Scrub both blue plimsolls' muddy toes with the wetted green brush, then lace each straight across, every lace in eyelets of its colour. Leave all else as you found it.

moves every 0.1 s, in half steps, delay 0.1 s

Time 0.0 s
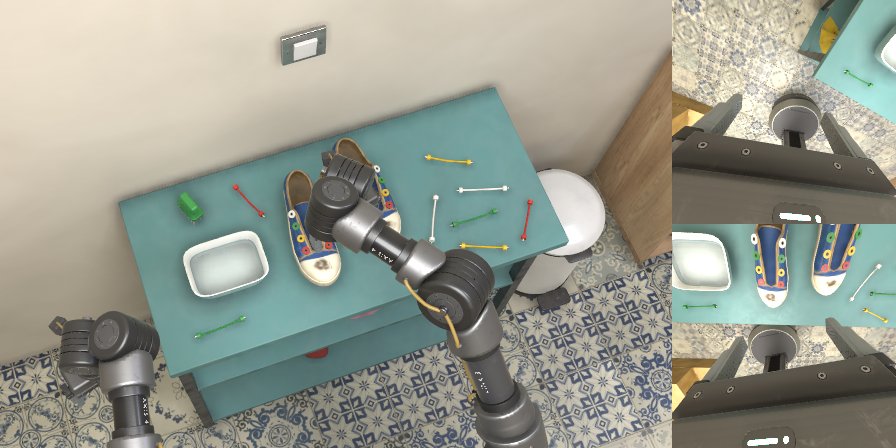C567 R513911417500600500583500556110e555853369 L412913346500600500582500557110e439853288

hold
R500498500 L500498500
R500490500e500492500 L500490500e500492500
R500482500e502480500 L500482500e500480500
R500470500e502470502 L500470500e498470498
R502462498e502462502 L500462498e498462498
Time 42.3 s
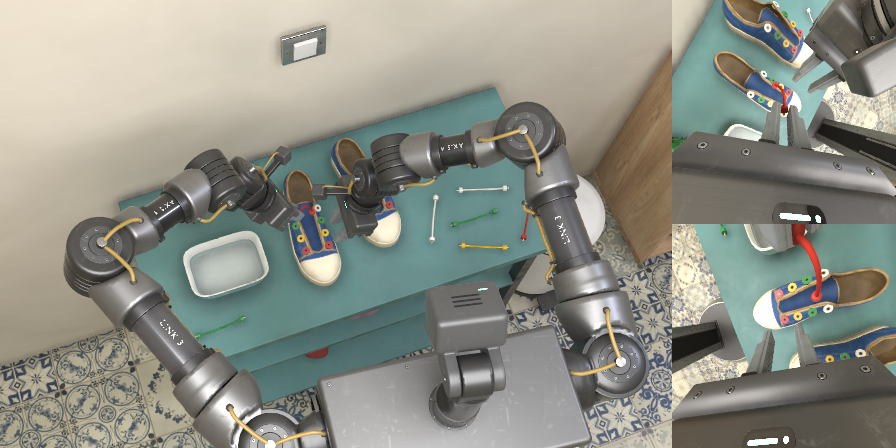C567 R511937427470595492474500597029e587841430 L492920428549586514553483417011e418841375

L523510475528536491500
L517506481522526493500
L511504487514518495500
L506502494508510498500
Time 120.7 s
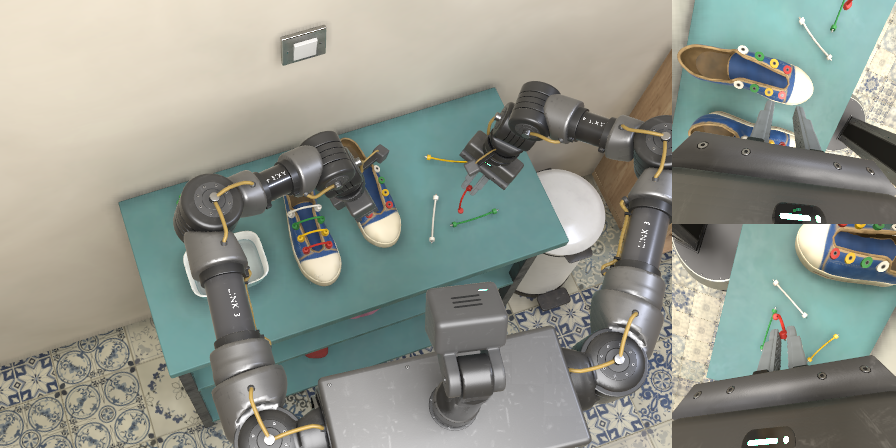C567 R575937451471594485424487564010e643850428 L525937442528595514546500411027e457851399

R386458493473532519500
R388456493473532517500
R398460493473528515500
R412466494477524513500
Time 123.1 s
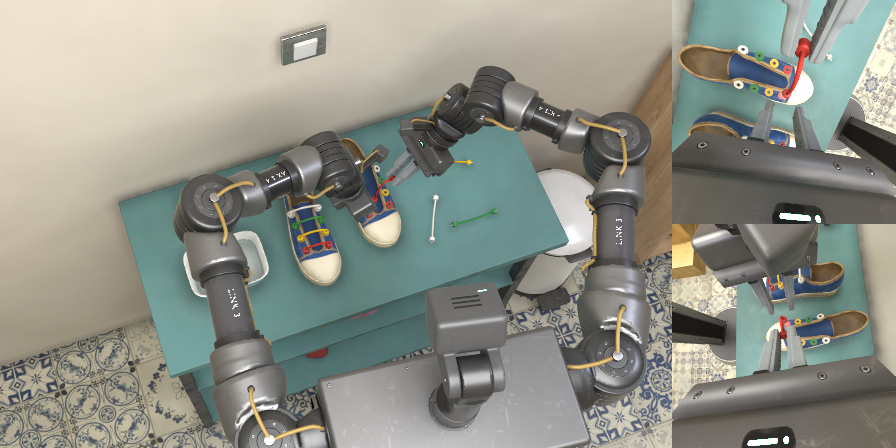C567 R538923449446579472454500589010e626855432 L525937442528595514546500411027e457851399

hold
L512500505498500502497
L523502513498500504495
L529502515498500506500
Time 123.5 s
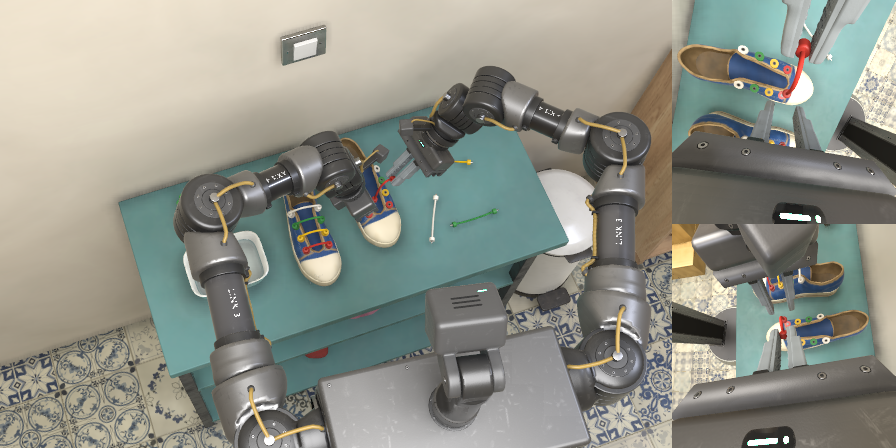C567 R538923449446579472454500589010e626855432 L525937442528595514546500411027e458851400

L525502513498500506500
L514500507
hold
L498498500
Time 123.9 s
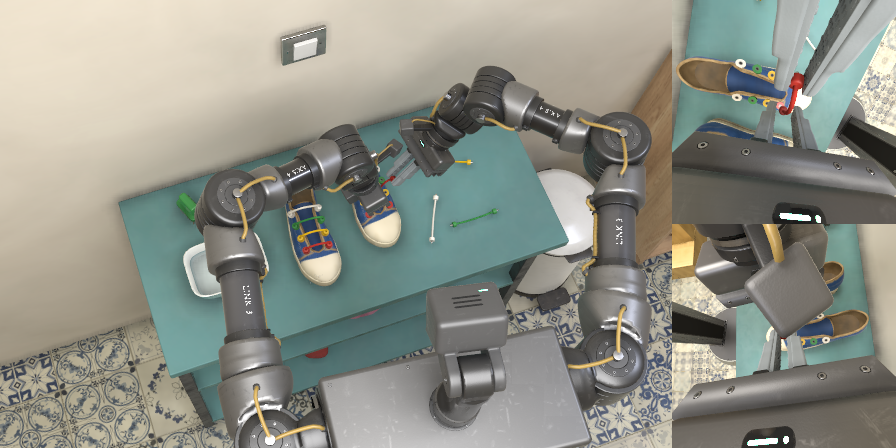C567 R538923449446579472454500589010e626855432 L530937445525596513546500411022e466851401

L500498500500500500478
hold
hold
hold
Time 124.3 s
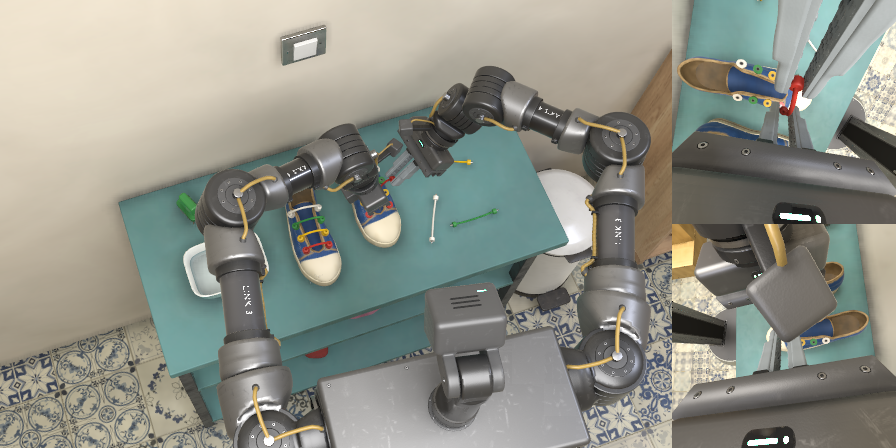C567 R538923449446579472454500589010e626855432 L530937445525596513546500411011e466850402

R498502498 L500498500500500498500
R498516498498500504500 L498490498504500492500
R498532498496500508500 L498478498507500486500
R500546500495502512500 L498468498511500477500
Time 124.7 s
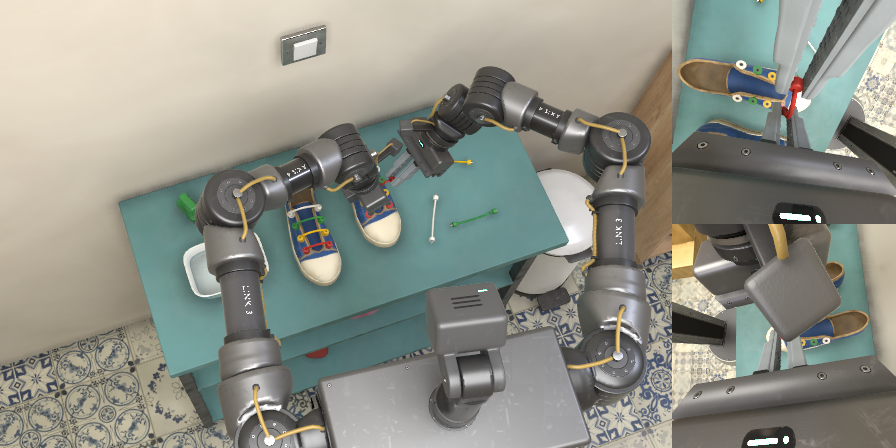C567 R538924449445578471454500589010e626856432 L530936445526596513546500411010e465851401

R500548498495502512500 L502462500513500473500
R500546498495500512500 L500464500513500475500
R500536498496500508510 L500472498509500482500
R500522500498500506500 L500484498506500490500
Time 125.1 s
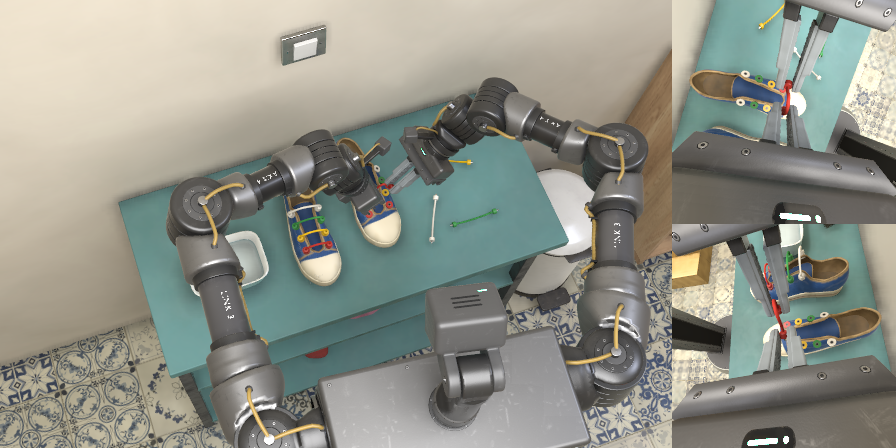C567 R538933449439573469454500589010e628865431 L530930445540589521546500411010e452852398

R500508500
R500502500
R500500500500500498500
R502502500504500492500
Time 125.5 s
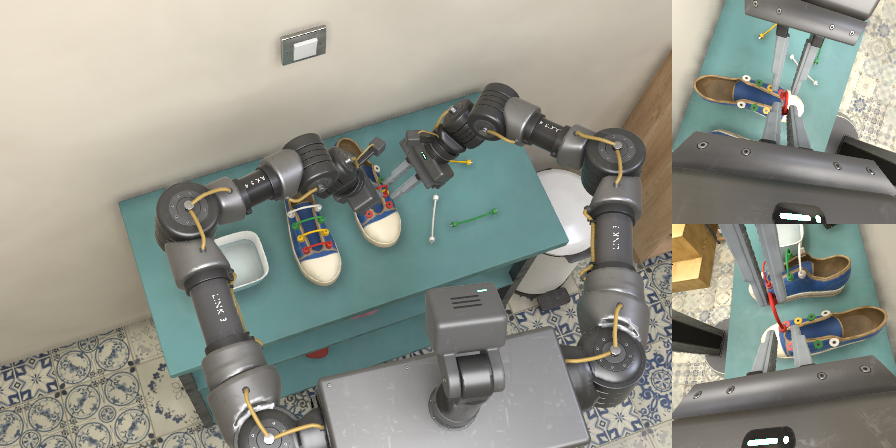C567 R538936449437571468454499589020e628867431 L530928444544587523546500411010e449853396

R504502502509500484503
R506502502513500475500
R508502504515500469500e468454507
R510502506517500467500
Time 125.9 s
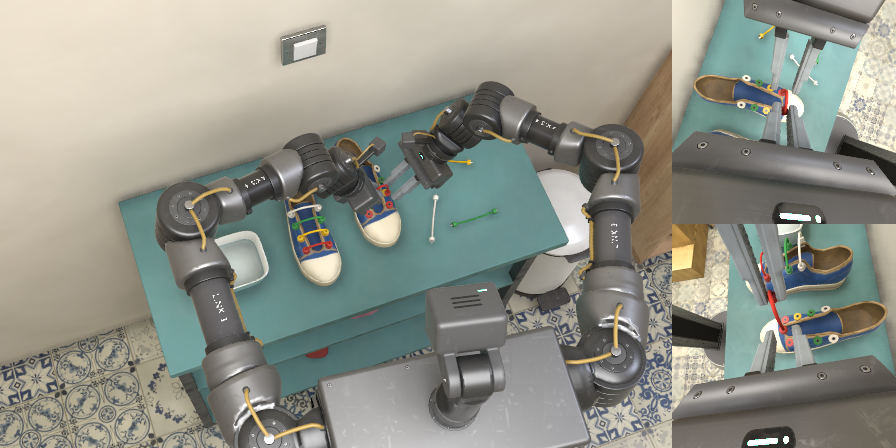C567 R538936449444578472454499589023e626864432 L530928444544587523546500411010e449853396

R510502506517500467504
R512502505517500467500
R512502505517500467500
R510502504515500473500
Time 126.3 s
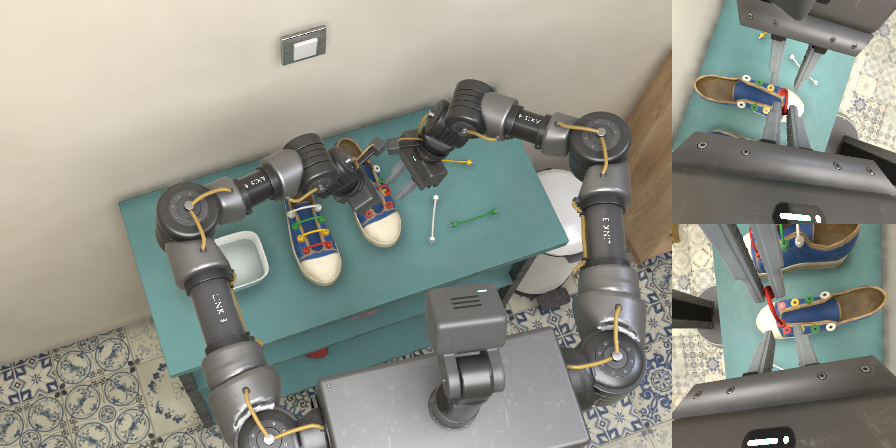C567 R541937450464592482454500589027e616854433 L530928444544587523546500411010e449853396

R506500502511500479500
R504500502505500488500
hold
hold
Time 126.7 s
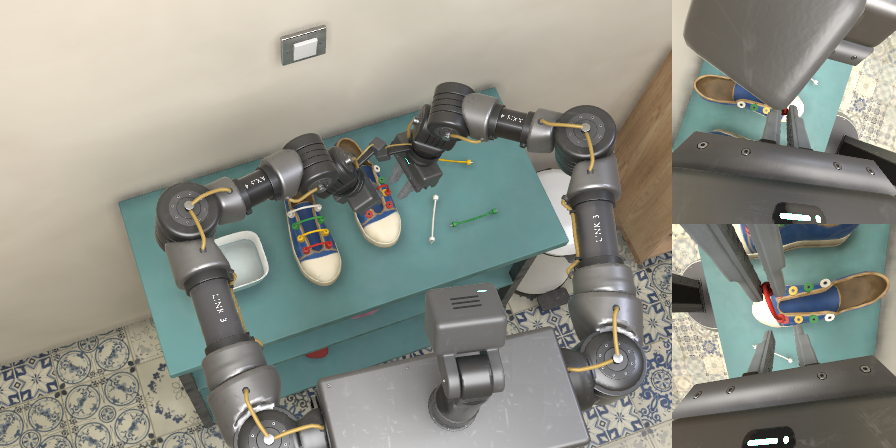C567 R542937451476596488454499589027e612852433 L530928444544587523546500411010e449853396

hold
hold
R488498493498500498497
R477498487
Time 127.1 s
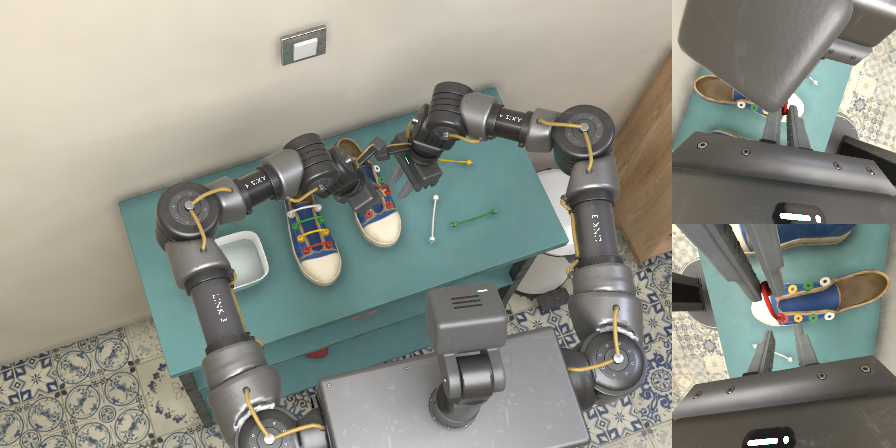C567 R542937451476596488454500589027e611852433 L530928444544587523546500411010e449853396

R469498485498498496500
R475498487498498496500
R484498491
hold
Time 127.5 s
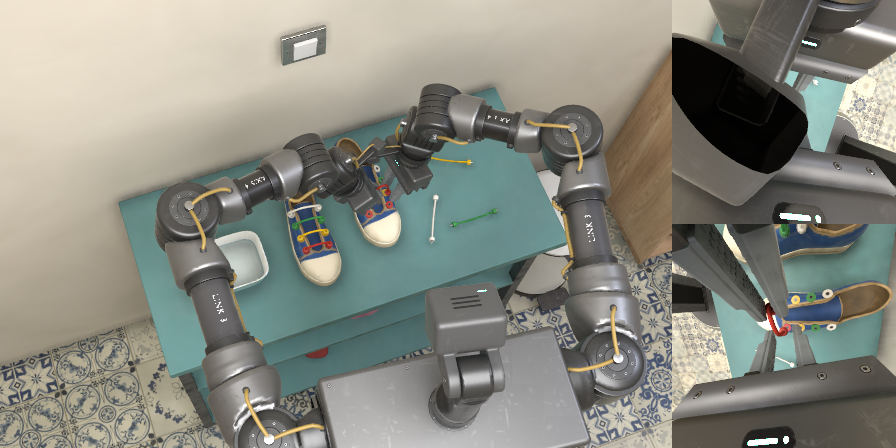C567 R537937448478597486453502588024e606851433 L530928444544587523546500411010e449853396

R500500500500500500497
R502500500500500500476
hold
hold
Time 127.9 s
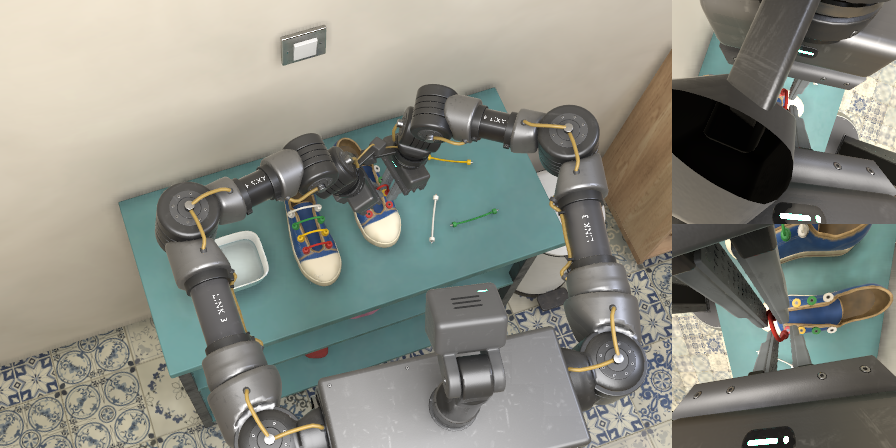C567 R537936448479597486453502588011e605851433 L530928444544587523546500411010e449853396

hold
R500502500 L500502500
R504512502502500506500 L498520498502500504500
R508524502507500512500 L496544496504500508500
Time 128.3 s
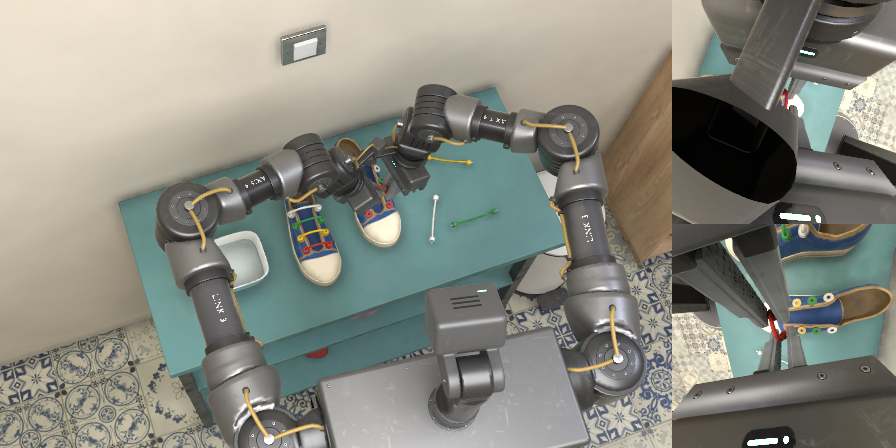C567 R537937448479597486453502588010e605851433 L530928444544587523546500411010e449853396

R512538503511500520500 L494564494506500510500e510526504
R516544503511500524500 L494570492509498512500
R514542503511500522500 L492570492509498512500
R508534502509500516500 L494562494506500510500
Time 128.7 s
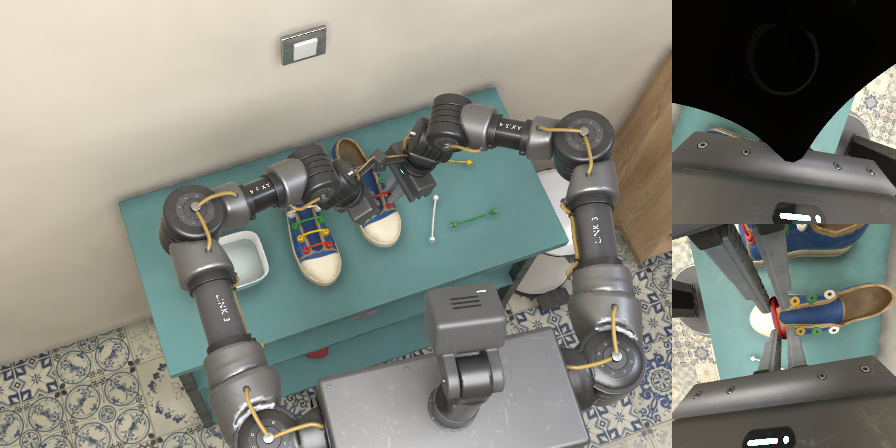C567 R538943448469595491454493588010e615858433 L529938444539588526546506411010e451857397

R500528500504498510500e518520497 L494550498504500506500
R498522500 L496534502
R498514502 L498518502
L500508500
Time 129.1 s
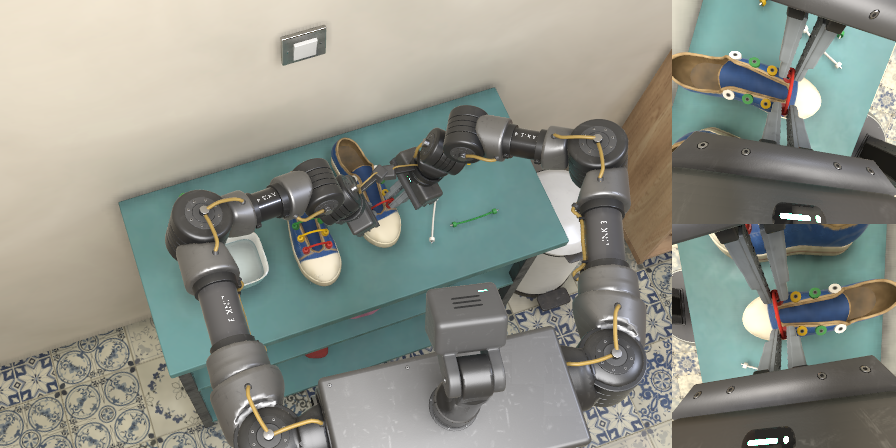C567 R539949449461592494454486588010e620863433 L528948443535589529546511412010e452863397

hold
hold
R500498498
R500502498502500498500 L500502502
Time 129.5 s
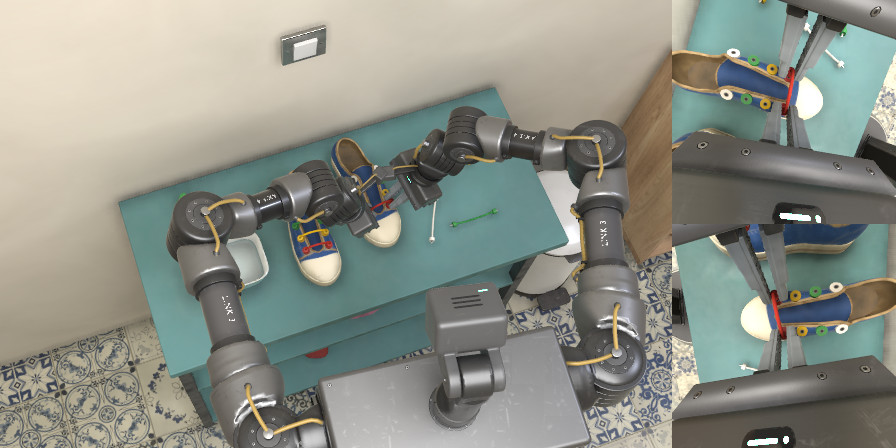C567 R539950449461592494454486588010e620863433 L528949443535589529546511412010e453864397

R498508498 L500508502
R498512498500502496500 L502512502
R498514500500502498500 L502514502
R498516500 L502516504
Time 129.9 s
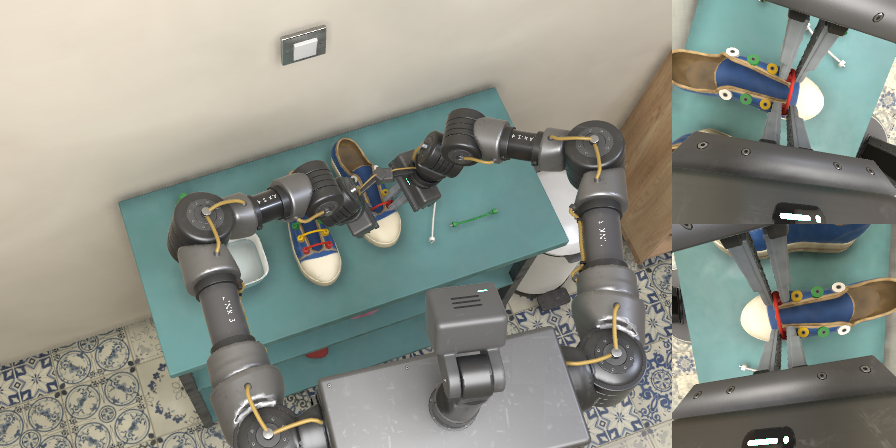C567 R539951449462593495454486588010e619864433 L528951443535589529546511412010e453865397

R496520500 L500518504
R496524500 L502524504
R494528500 L504530504
R494528500 L504532506
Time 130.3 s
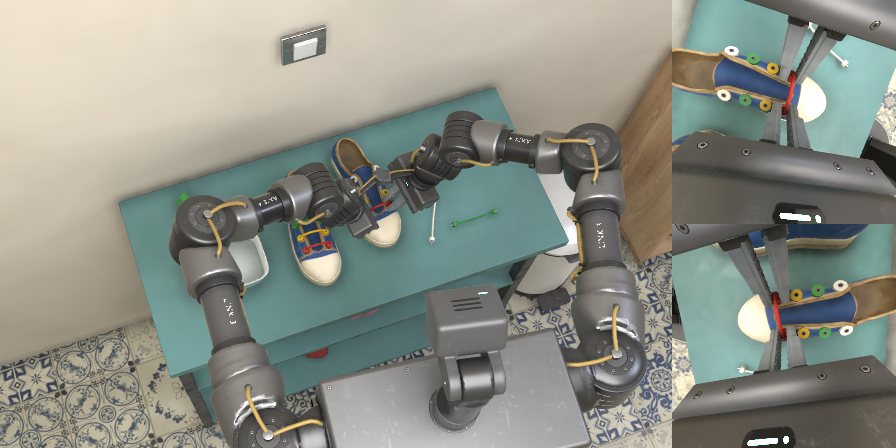C567 R539953449463593496455485588010e618865432 L528952444535589530546512412010e453867397

L502528504
hold
hold
R498514500500500498500 L502512502
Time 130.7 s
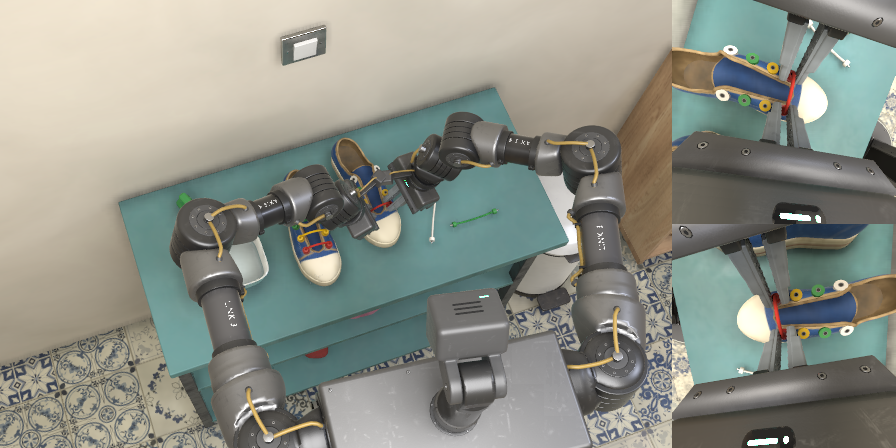C567 R539953449462593497455485588010e618866432 L528953444535588531546513412010e453868397

R500502500502500500510 L500500500500500502510
R502500500500500500505 L500498498500500500505
R500496500
hold
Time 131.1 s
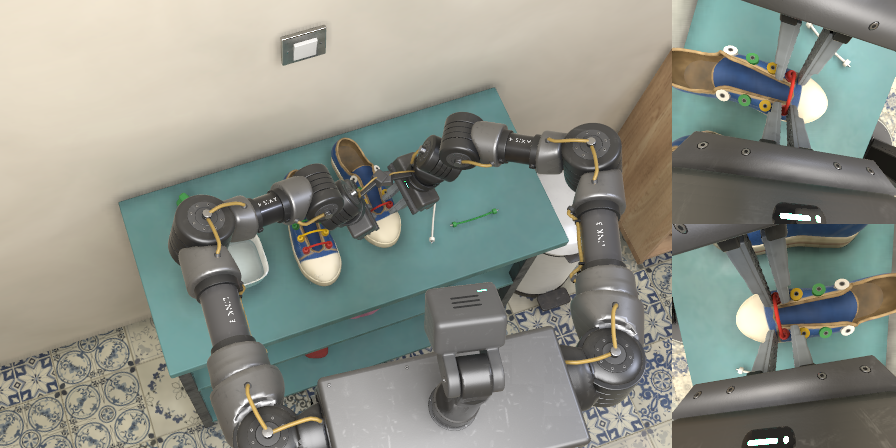C567 R539954449462593497455484588020e619866432 L528953444534589531546513412010e453867397

R502494500 L500496496
R512486505 L492486494e494484500
R525472511 L482474491500500502503e480470497
R537456520500504498500 L473456489498500502500
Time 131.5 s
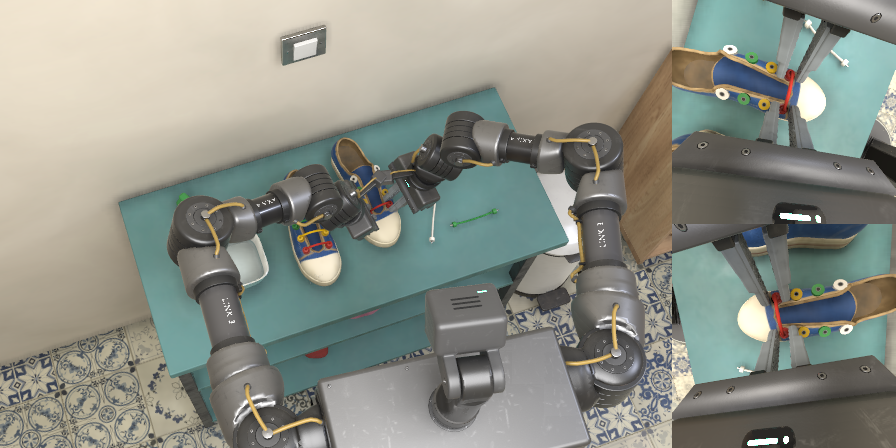C567 R540952449462593497455485588015e620865432 L528952443535588531546513412015e452867397

R547454528498508494506 L472444491494500502509
R564478543495518486500 L478440511484500507500
R579512556491528478508e500480498 L489448529474500511503
R591534566491536474500 L500460536474498511500
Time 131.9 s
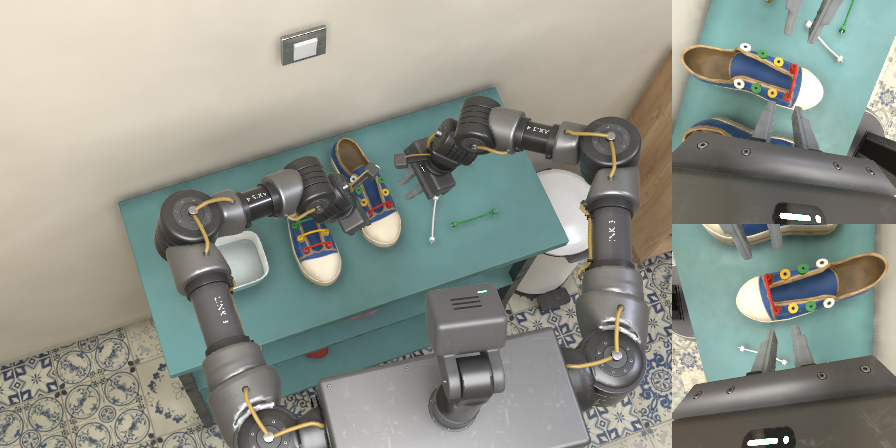C567 R548945455466594498459487590021e625859432 L523942442533590527546510412025e449858396

R595538570491538472504 L503472530478498509500
R593536564495540472500 L501488514
R589534562497538474503
R585532560499538474500 L496500498
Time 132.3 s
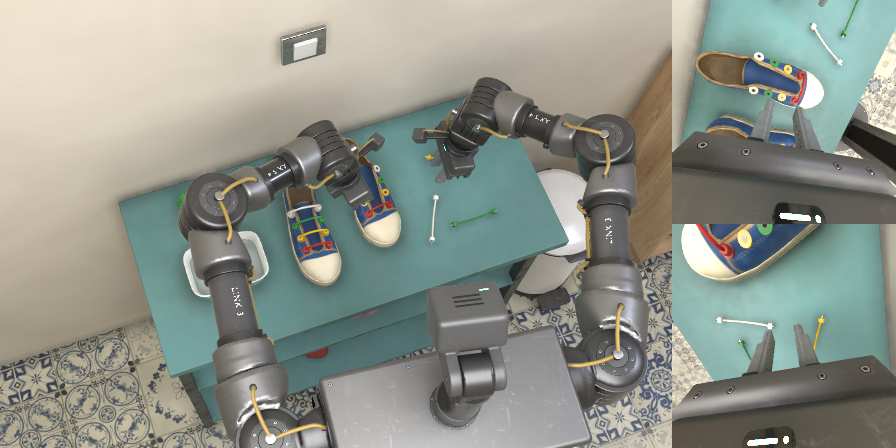C567 R566951468482598498481498598028e622859433 L523936448527595514546500411028e459851400

R581532556499534476500 L498500500500500500500
R562524545499528482500
R546518532501520486500
R523508517
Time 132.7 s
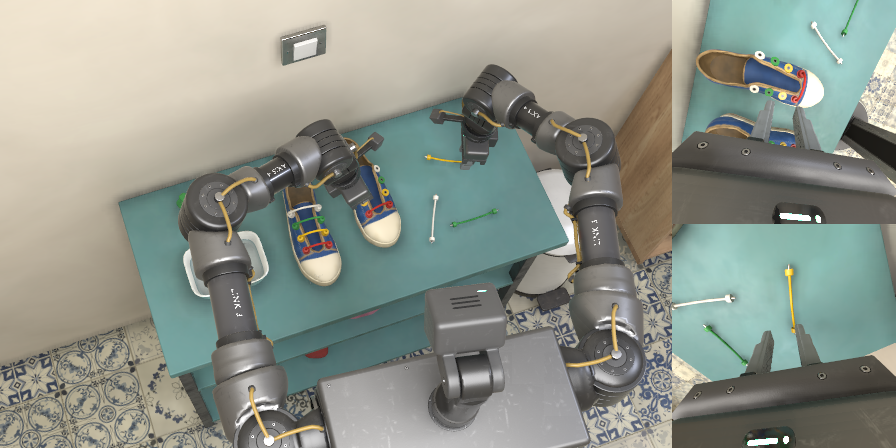C567 R581957479497600499504501600031e616863433 L523936448527595514546500411028e459851400

R508502506
hold
R500500500
hold
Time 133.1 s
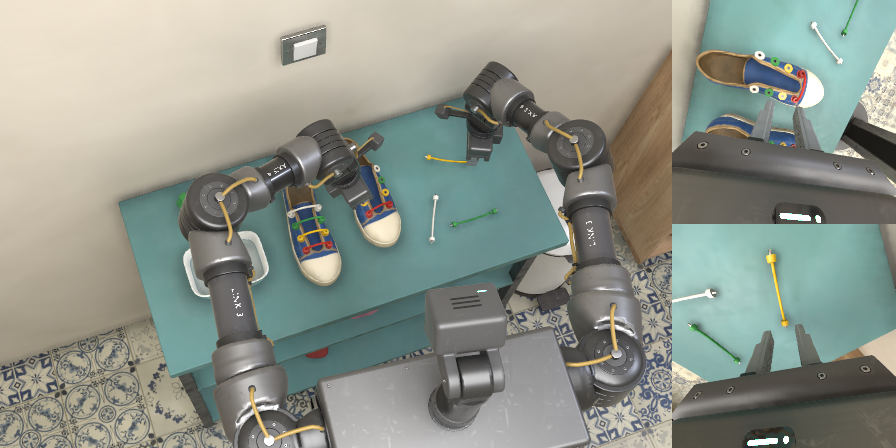C567 R584958481500600500509500600031e614864433 L523936448527595514546500411028e459851400

R500510500500502500496
R500526500
R498538500500502500493
R498542502500502500500
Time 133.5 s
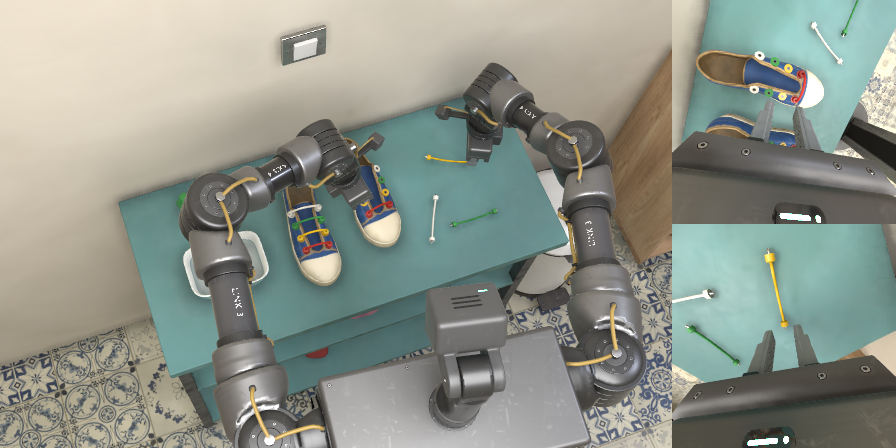C567 R584960481500600500510500600027e613865433 L523936448527595514546500411028e459851400

R500536502
R500530500500502500500
R502520500500502500476
hold
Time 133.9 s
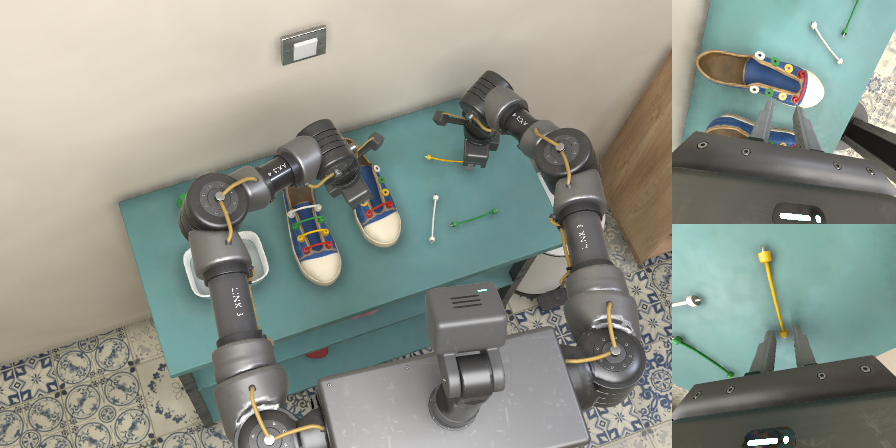C567 R584967481500600500511500599024e610870432 L523936448527595514546500411028e459851400

R500502500
hold
R498492500
R494474500
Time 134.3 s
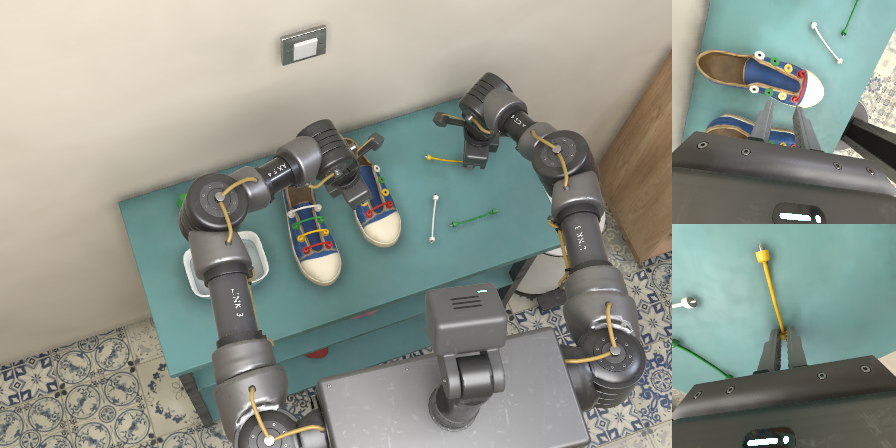C567 R584968481500600500511500599010e609871432 L523936448527595514546500411028e459851400

R488450501
R480428497500498502500 L500498498
R472414491498494506500e516436509
R461406486494490510500e514432505
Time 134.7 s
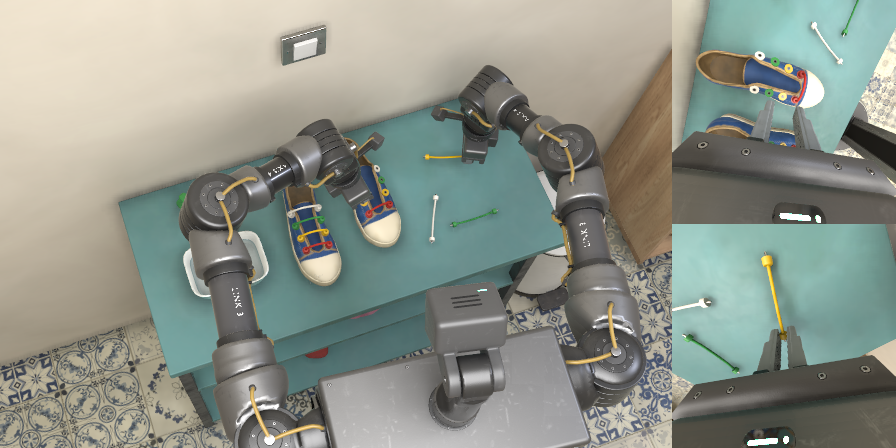C567 R582960481500600500511500599010e611866433 L523936448527595514546500411028e459851400

R451406476491484514500
R441408469489480521500
R432408463489476527500
R428414459491474528500
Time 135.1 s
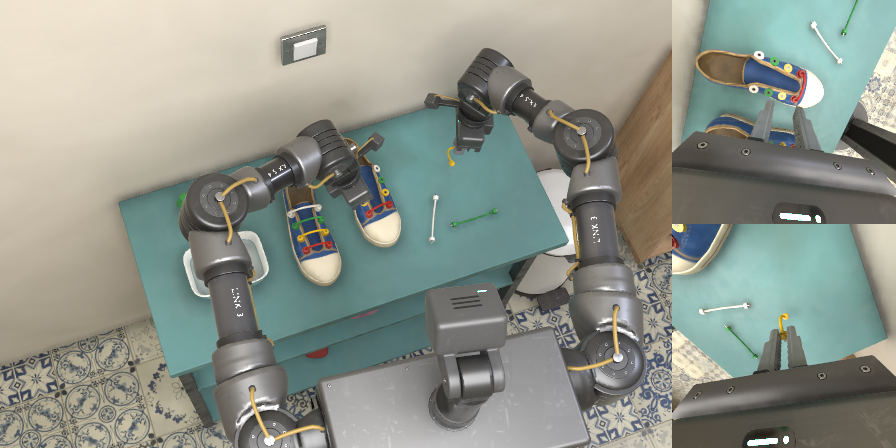C567 R572940476489599494499506600010e615852433 L523936448527595514546500411028e459851400

R424422453491472532500
R416432450490470537500
R408446448492468540500
R403464446494468542500
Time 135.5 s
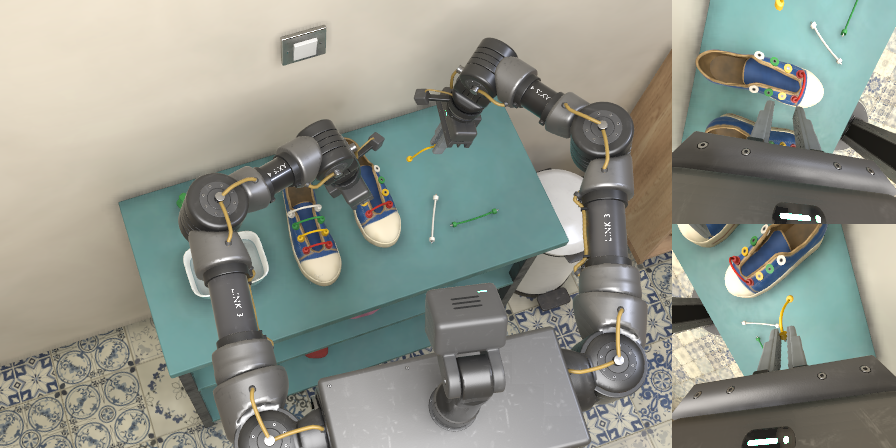C567 R559927468472595486481509598010e618848433 L523936448527595514546500411028e459851400

R409480446496470540500
R422490454498474536500
R438496465497480530500
R455498474499486522500
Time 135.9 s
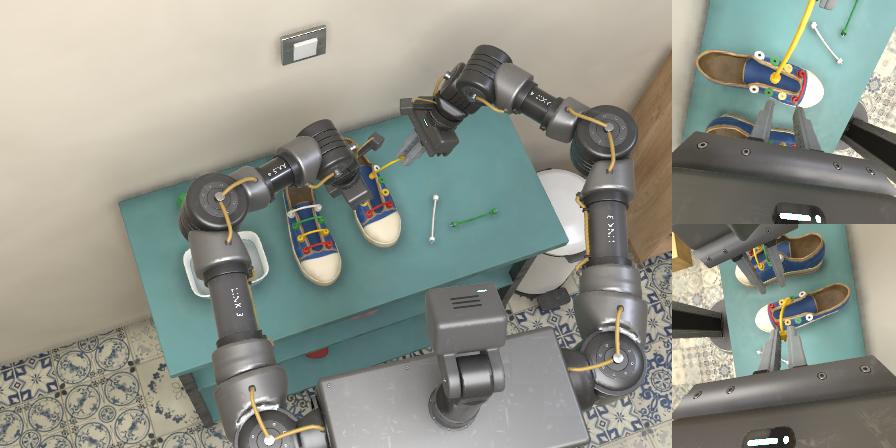C567 R542922458453585476460504592010e620852433 L523936448527595514546500411028e459851400

R471498483499492514500
hold
hold
hold
